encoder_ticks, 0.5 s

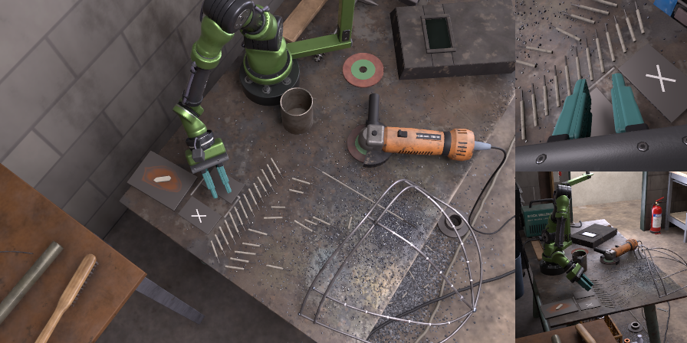R joints 21 25 -32 138 84 61 14, 328 -181 60, 70 14 -70, 21 -98 1, 26. Camera 815 -46 1249, -40 -3 -92, 16 98 -10
2282,2338,1681,3616,2998,2737,2209,26

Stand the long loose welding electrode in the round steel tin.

2117,2301,1776,3657,3120,2655,2201,26
